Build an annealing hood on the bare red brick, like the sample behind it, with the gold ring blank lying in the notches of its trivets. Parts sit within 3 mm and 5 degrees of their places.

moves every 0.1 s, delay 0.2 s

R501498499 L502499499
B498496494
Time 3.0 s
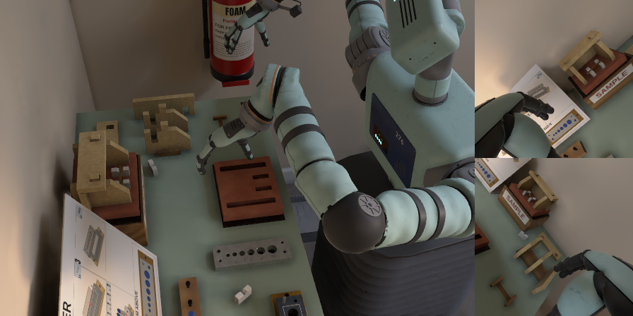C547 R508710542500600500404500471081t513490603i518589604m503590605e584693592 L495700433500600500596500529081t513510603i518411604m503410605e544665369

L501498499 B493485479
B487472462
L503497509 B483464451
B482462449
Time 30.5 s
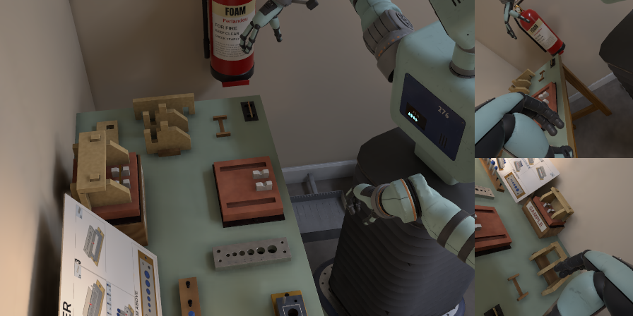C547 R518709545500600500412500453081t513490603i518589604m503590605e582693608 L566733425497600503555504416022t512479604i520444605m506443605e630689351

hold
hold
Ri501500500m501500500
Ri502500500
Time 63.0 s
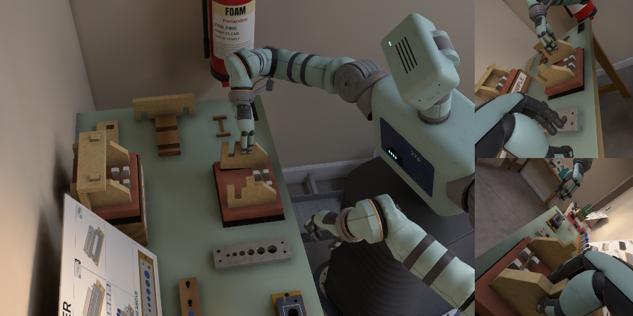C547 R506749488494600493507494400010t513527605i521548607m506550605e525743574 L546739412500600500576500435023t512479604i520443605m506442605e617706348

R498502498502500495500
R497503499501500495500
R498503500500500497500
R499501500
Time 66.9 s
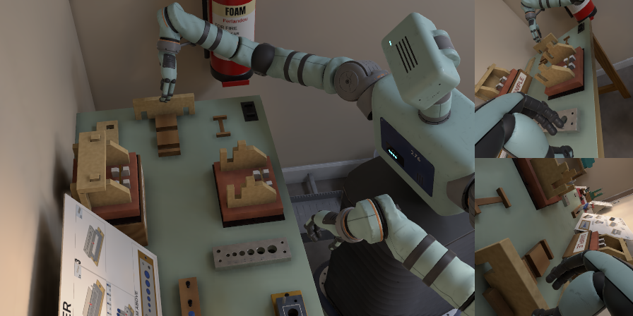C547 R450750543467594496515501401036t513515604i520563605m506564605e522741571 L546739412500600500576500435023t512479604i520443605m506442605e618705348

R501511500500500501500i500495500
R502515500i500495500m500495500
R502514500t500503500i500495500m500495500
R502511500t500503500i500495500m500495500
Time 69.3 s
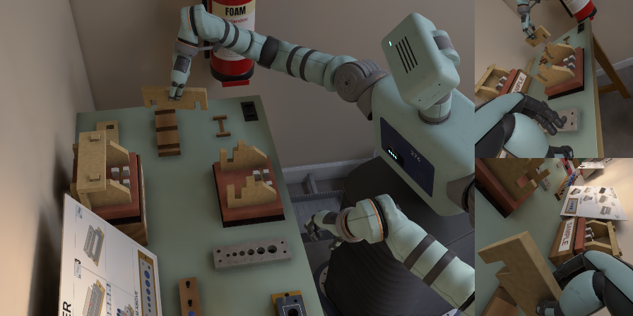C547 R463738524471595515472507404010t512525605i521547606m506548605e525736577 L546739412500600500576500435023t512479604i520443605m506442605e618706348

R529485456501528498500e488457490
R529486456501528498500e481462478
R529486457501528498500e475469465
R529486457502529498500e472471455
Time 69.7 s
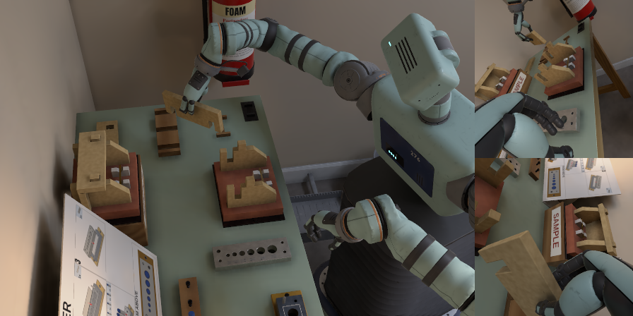C547 R475732505484594529435512425010t512525605i521547606m506548605e520719572 L546739412500600500576500435023t512479604i520443605m506442605e617706348

R528485457502528498500
R528484456502528499500
R529485456502527499500e492449446 Le499501500
R529494459501522499500e500453450
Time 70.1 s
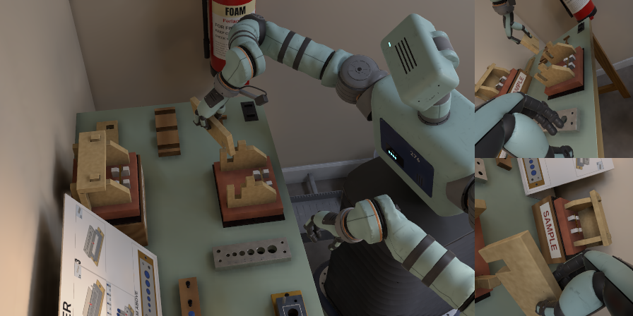C547 R488727486501593537410517461010t513525605i521547606m506548605e510702551 L546739412500600500576500435023t512479604i520443605m506442605e617706348

R526503464501516500500e503465455
R516513478500509500500t504518494e501485472
R505518493e497504491
R500512501e496509500
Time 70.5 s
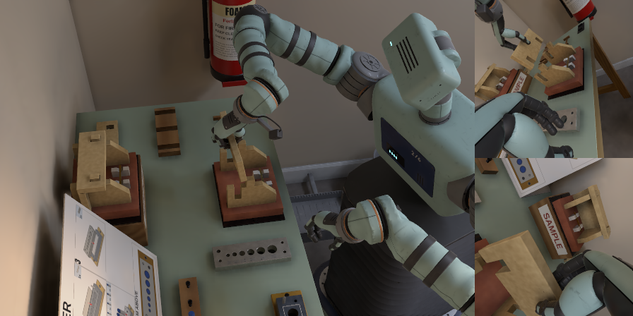C547 R498729471511592537403518486010t513525605i521547606m506548605e511686533 L546739412500600500576500434023t512479604i520443605m506442605e618705348

Re498505499
hold
hold
hold
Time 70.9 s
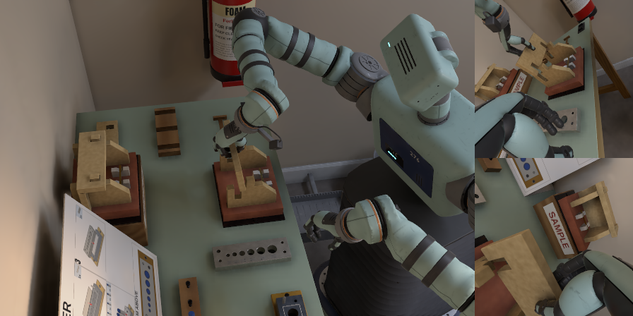C547 R498732471512592537403518485010t514525605i521547606m506548605e510688533 L546739412500600500576500435023t512479604i520443605m506442605e618706348

R501499501
R500501501500500499500
R498503501501502498500
R498506501501502498500
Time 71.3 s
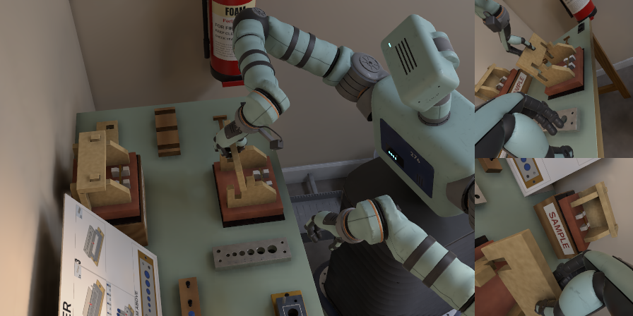C547 R498733471512592537403519485010t514525605i521547606m506548605e510689533 L546739412500600500576500435023t512479604i520443605m506442605e618706348

R500509501
R501511501
R501514501
R501514501
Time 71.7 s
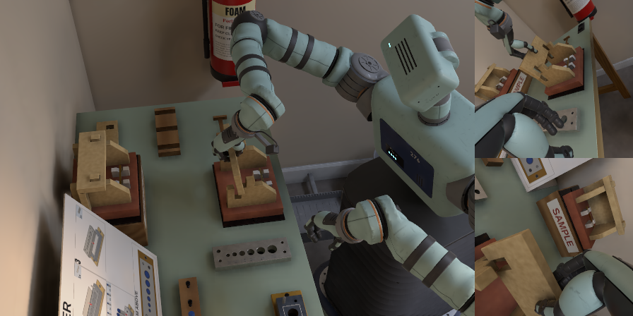C547 R497737471515592537403521487010t514525605i521547606m506548605e509691533 L546739412500600500576500435023t512479604i520443605m506442605e618706348

R501511501
R500507500500500501500
R500502500499500503500
R501501501499500506500
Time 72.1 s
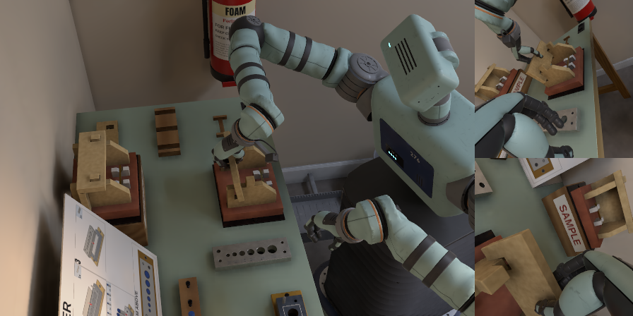C547 R497743471514592537403520487010t514525605i521547606m506548605e508694533 L546739412500600500576500435023t512479604i520443605m506442605e618706348

R503501501498500510500
R504503501498500510500
R504505501499500508500
R504508501
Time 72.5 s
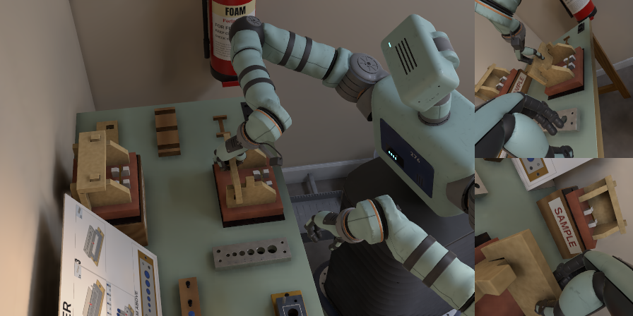C547 R497745471502594535401507487010t514525605i521547606m506548605e508694533 L546739412500600500576500435023t512479604i520443605m506442605e618706348

R502511501500500501500
R501511501
R502510501
R501507500
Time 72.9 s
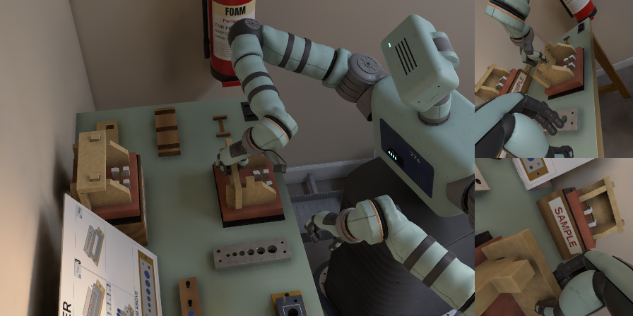C547 R498750471499594535401504487010t514525605i521547606m506548605e507696532 L546739412500600500576500435023t512479604i520443605m506442605e617706348

R501503500
R501501501
hold
hold
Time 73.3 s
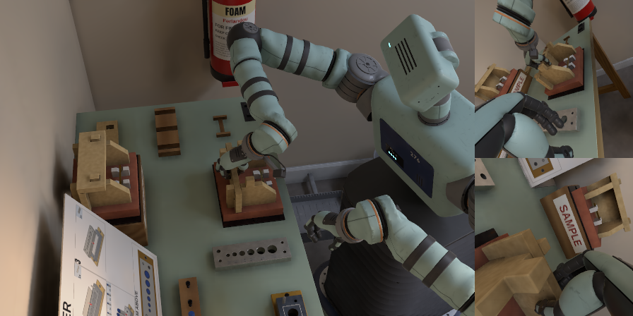C547 R498752471499594535401504487010t514525605i521547606m506548605e507697532 L546739412500600500576500435023t512479604i520443605m506442605e618706348

hold
R501500501t501509497i499495498m499496498
Rt500501500i500500501m500500501
Rt500499500i500501500m500501500
R501499501t500499500i500502500m500502500
Rt500498500i500502499m500502499
R501497501t501498500i500503500m500503500
R501496501t500492500i499511500m500510500
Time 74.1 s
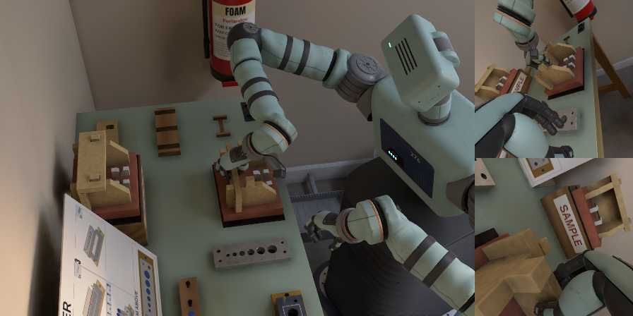C547 R498753471499594535401504487014t513523605i521549606m506549605e507697532 L546739412500600500576500435023t512479604i520443605m506442605e617706348

R501495501t500488499i500515499m500515500
R501491501t499484500i499517500m500518500
R501486500t499483500i499519500m500519500
R501479500t500483500i499519500m500519500e502494500
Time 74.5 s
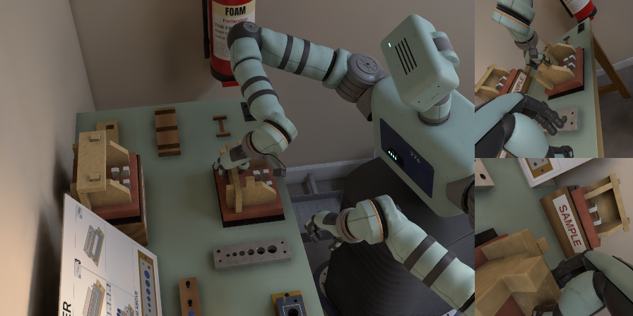C547 R498751471499594535401504487033t513515605i521560606m506560605e507696532 L546739412500600500576500435023t512479604i520443605m506442605e618706348

R497473503t500488500
R479475512498500500500t500494500i500508499
R459482522496500500500
R446493528495500500500
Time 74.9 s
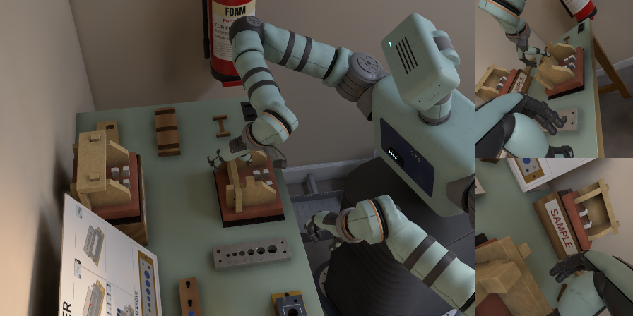C547 R497743472499594535401504487070t513497605i520580606m506580605e508693533 L546739412500600500576500434023t512479604i520443605m506442605e618705348

R442502530493500500500
R441506531492500500500
R441507532493500501500
R442506531493500501500
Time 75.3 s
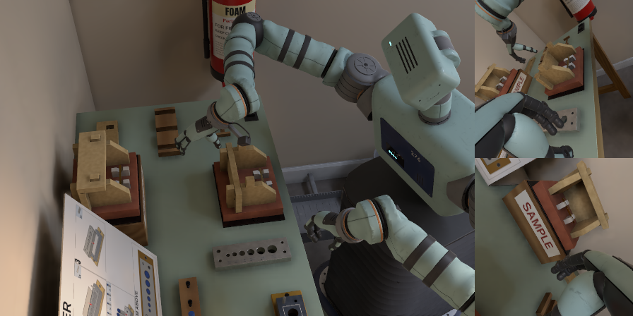C547 R472740484501597526401504487074t513496605i520583605m506582605e510703551 L546739412500600500576500435023t512479604i520443605m506442605e618706348

R442506530492499501500
R441507530492499501500
R440508531492500501500
R441509530493500501500
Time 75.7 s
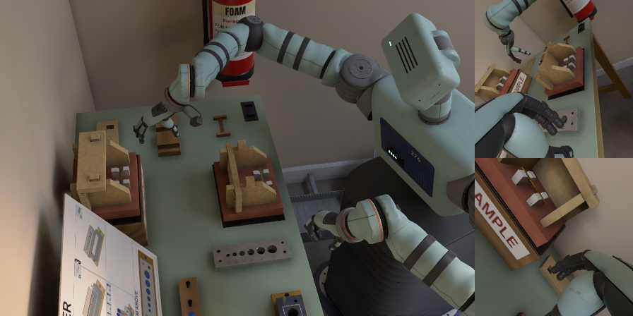C547 R445743497502599515401504486074t513496605i520583605m506582605e510710555 L546739412500600500576500435023t512479604i520443605m506442605e618706348

R444513528493500502500
R454526523494500502500
R466537518495500502500
R481535510497500502500
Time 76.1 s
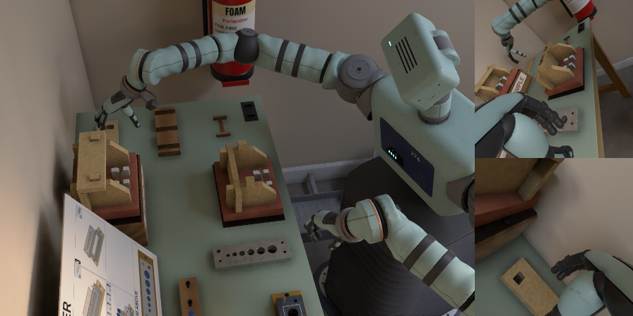C547 R420749510503600504401503485074t513496605i520583605m506582605e506717545 L546739412500600500576500435023t512479604i520443605m506442605e618706348

R494526503
R500513500
hold
hold
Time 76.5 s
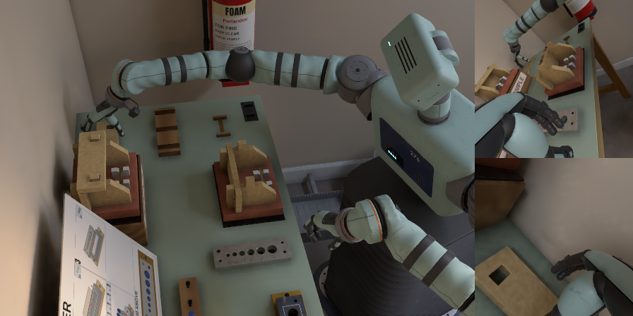C547 R412763513502600500401502485074t513496605i520583605m506582605e505722540 L546739412500600500576500435023t512479604i520443605m506442605e618706348

hold
R503504500t500501499i500496500m500497500
R503510500500499501500t500503499i500494500m500495500
R502510500t500504500
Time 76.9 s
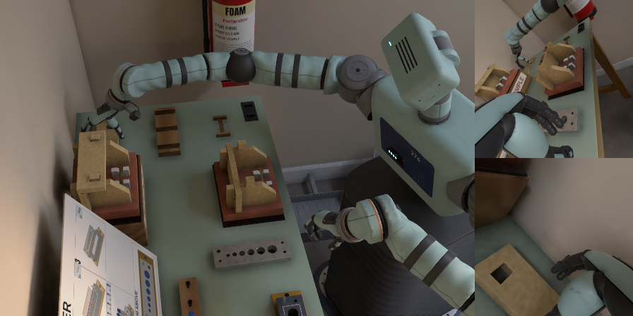C547 R412764513501600500401501485074t513496605i520583605m506582605e505724541 L546739412500600500576500435023t512479604i520443605m506442605e618706348

R503507500t500505500i500494500m500495500
R503503500t500506500i500494500m500495500
Ri500494500m500495500
Rt500505500i500494500m500495500
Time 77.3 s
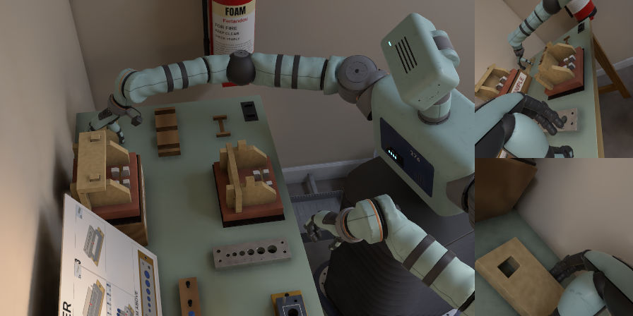C547 R412769513500600500401501484063t513500605i520576605m506576605e505726542 L546739412500600500576500435023t512479604i520443605m506442605e618706348

Rt500501500i500499500m500495500
Ri500499500m499500500
Rt500508500i500496500m500498500
Rt500515500i499493500m500495499
R502496500t501519499i499491500m500492499
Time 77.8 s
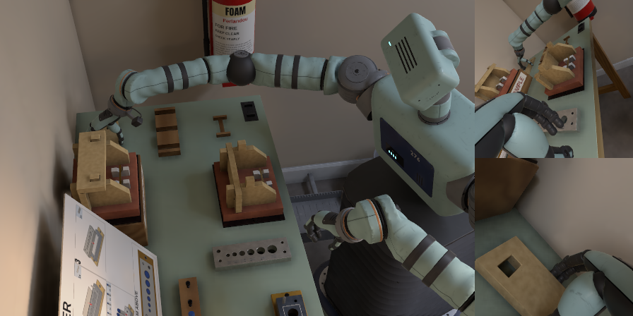C547 R412769513500600500401501484056t513504604i520572605m505572605e505726542 L546739412500600500576500435023t512479604i520443605m506442605e618706348

R502490500
R502481500t501518499i499490500m500491499
R504467499
R506454498
R511444496
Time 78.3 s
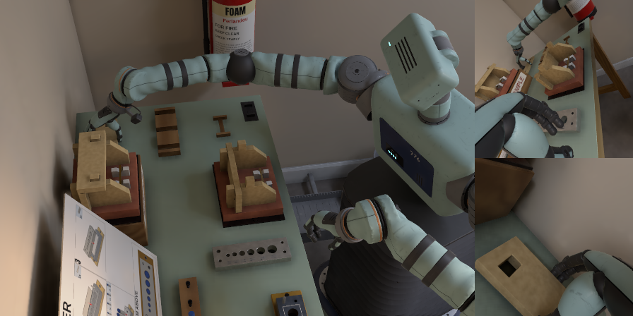C547 R412764513501600500401501484054t513505605i520572605m506572605e505722542 L546739412500600500576500435023t512479604i520443605m506442605e618706348

R518440493500500499500
R529446488500500498500e504475509
R540458482500500496500e507479515
R550475478501500495500
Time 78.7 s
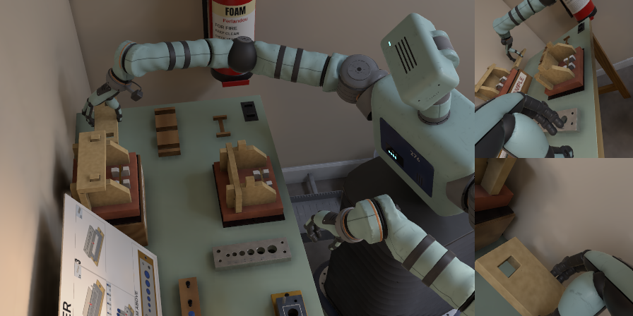C547 R418740511501600500401501484054t512505605i520571606m506572605e507712546 L546739412500600500576500435023t512479604i520443605m506442605e618706348

R556489474501500495500
R559496473500500495500
R559497474500500495500
R558497474501500494500
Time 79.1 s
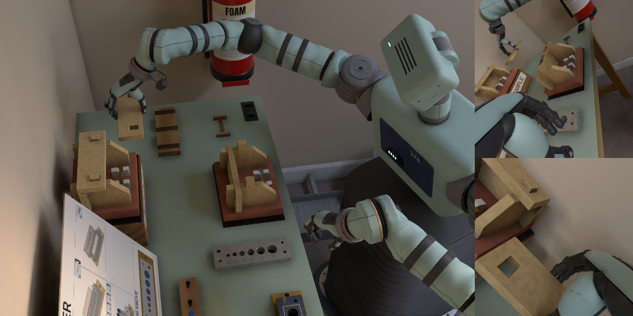C547 R440731500506600501401506485054t512505605i520571606m506572605e511707556 L546739412500600500576500435023t512479604i520443605m506442605e618706348

R558497474501500494500
R558498473500500495500
R558498473500500494500
R558497473500500494500
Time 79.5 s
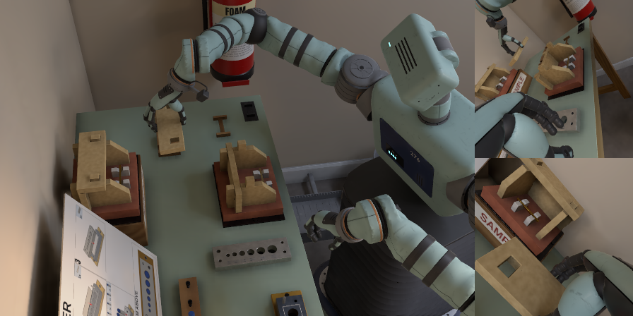C547 R465731489512599502402512485054t512505605i520571606m506572605e513702558 L546739412500600500576500435023t512479604i520443605m506442605e618706348

R558498473501500495500
R556502475501500495500
R550507478
R534512485
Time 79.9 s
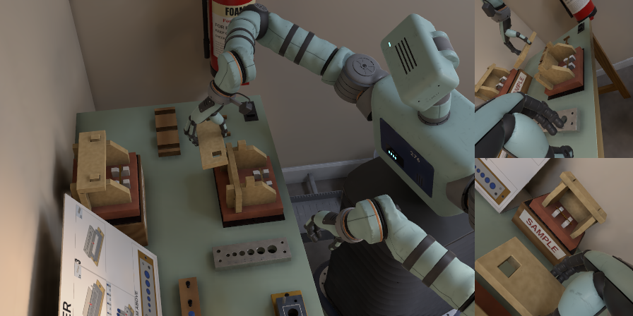C547 R487730479517599503403517485054t512505605i520571606m506572605e513698554 L546739412500600500576500435023t512479604i520443605m506442605e617706348

R518514493
R507509498
hold
hold
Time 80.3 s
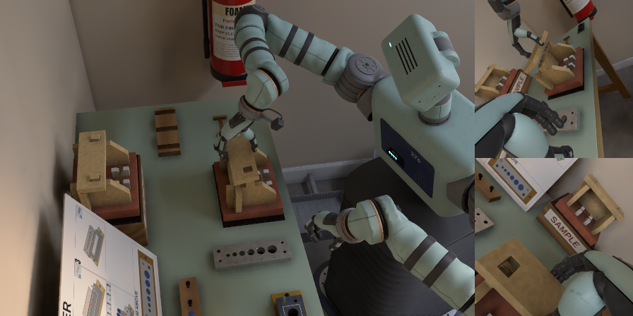C547 R503736472520598503403520485054t512505605i520571606m506572605e511697549 L546739412500600500576500435023t512479604i520443605m506442605e617706348

hold
R501501500499500499500
R500504500499501498500
R499505501499501499500
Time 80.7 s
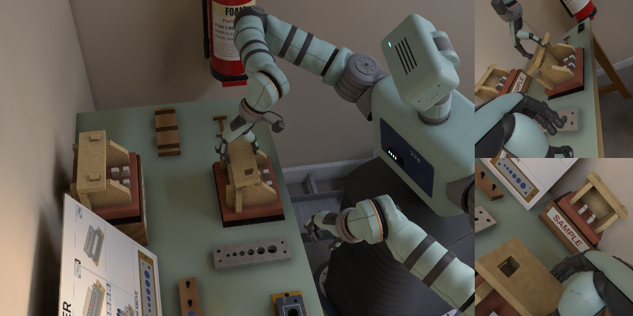C547 R503737472521598503403521485054t512505605i520571606m506572605e511697549 L546739412500600500576500435023t512479604i520443605m506442605e618706348

R500504501
R503502501500500501500
R505500501500500503500
R506499501498500507500
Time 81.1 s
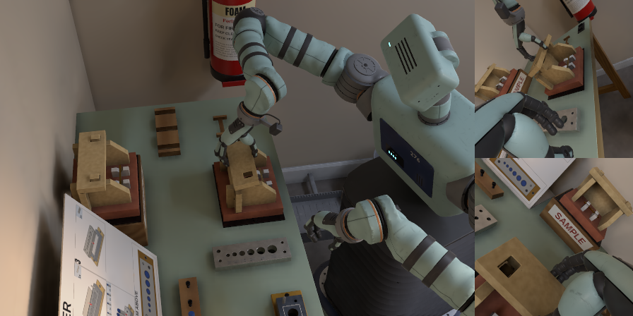C547 R503739472521598502403521486054t512505605i520571606m506572605e511698549 L546739412500600500576500435023t512479604i520443605m506442605e618706348

R506499501498500511500
R505501501499500511500
R503503500499500509500
R501505500499500506500
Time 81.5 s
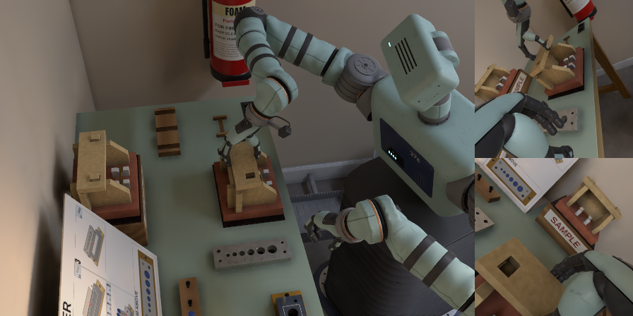C547 R504740472507600500401507486054t512505605i520572606m506572605e511698549 L546739412500600500576500435023t512479604i520443605m506442605e618706348

R501507501499500503500
R501506501
R501504501
R501501500
